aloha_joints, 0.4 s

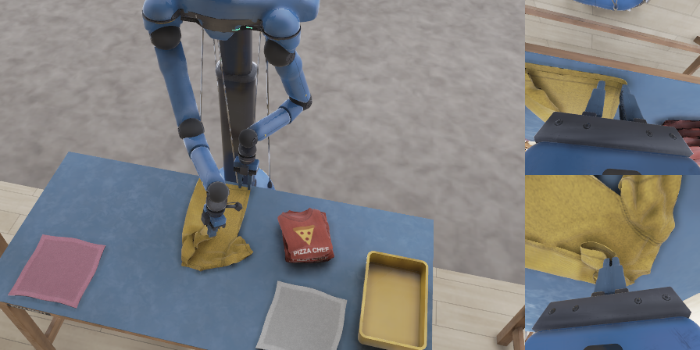R joints -34 36 60 -10 -94 83, 575 69 73, 13 -13 -98, 76 65 1, 3. L joints -31 -31 128 -9 -82 31, 291 131 29, 30 0 -95, 1 100 0, 28. Torso joints 686. Base. Camera 1587 454 1691, -63 -12 -77, -21 98 1
[-0.542, -0.536, 2.231, -0.162, -1.430, 0.536, 0.30, -0.590, 0.625, 1.046, -0.176, -1.636, 1.442, 0.03, 0.686, 0.000, 0.000, 0.000]

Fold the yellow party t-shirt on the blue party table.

[-0.540, -0.536, 2.230, -0.161, -1.430, 0.534, 0.30, -0.529, 0.513, 1.366, -0.186, -1.722, 1.290, 0.00, 0.686, 0.000, 0.000, 0.000]
